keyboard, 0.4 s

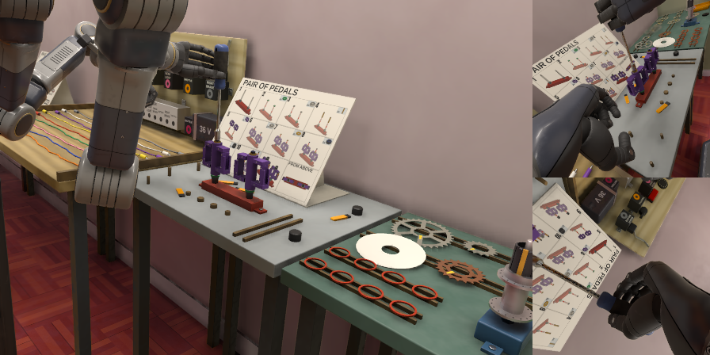R -110 94 1083, 93 16 33, -34 4 94, 23, tips 15 25 124, 22 62 125, 4 65 125, -12 65 121, -28 63 108. L -319 212 1157, 21 93 -29, -98 20 -4, 14, tips 18 -27 106, 17 -67 108, 6 -44 74, -10 -40 66, -21 -39 60. Base. Camera 390, 3 30 95, 100 -9 0

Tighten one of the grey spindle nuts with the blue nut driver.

R> d1 f1 w1 e8 x15 thumb 1 0 -1 middle -1 1 0 L> d1
